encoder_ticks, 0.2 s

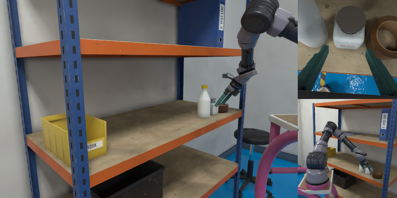R joints -85 58 -62 125 -43 -57 -87, 685 281 76, 42 41 -81, 71 -71 1, 73. Camera -557 696 339, 98 1 -18, 1 -100 -1
1079,2710,1338,3467,1564,1398,1053,73

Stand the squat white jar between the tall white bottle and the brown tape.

1050,2682,1308,3535,1571,1374,1027,73
